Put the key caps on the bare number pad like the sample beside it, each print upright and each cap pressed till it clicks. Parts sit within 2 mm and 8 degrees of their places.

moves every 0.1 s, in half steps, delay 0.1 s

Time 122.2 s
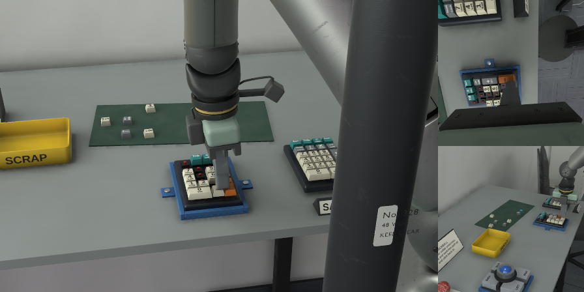C531 R502651475507600500518499402000e504524415

R500510500
R500512500
R500518500
hold
R500516500501500498500
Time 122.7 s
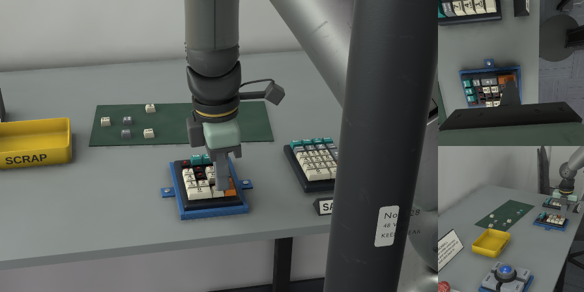C531 R502651475507600501518499402000e504525416

hold
hold
R500512500
R500508500500502500500
R499500508500508500500
R496492520500516500526
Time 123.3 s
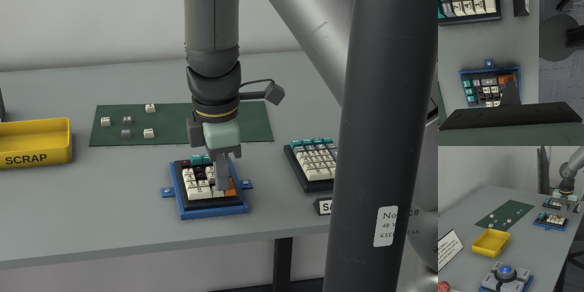C531 R502651475507600501518500402000e504525416

R491484544502524501500
R487482566504530501500
R482488592503534503500
R479494610502538505500
R479496621500542504500
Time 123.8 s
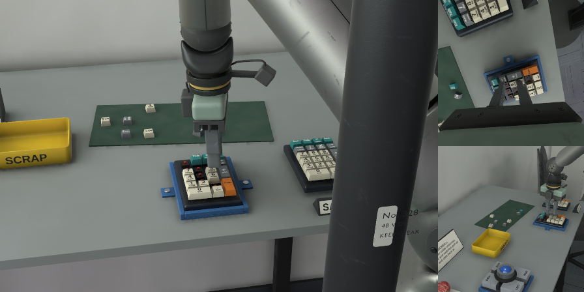C531 R498648493505600501490501401026e501530421

R476498624500542504500e485578571
R477502620502540505500e494580571
R479506608502536505500e505578569
R483516588500530504500
R487528568500524504500
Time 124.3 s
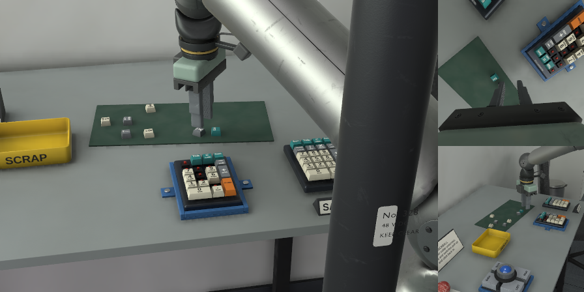C531 R492648524502600500454500411026e499551440

R493530540501516503500
R497526518502508501500
R496514505
hold
R501500498
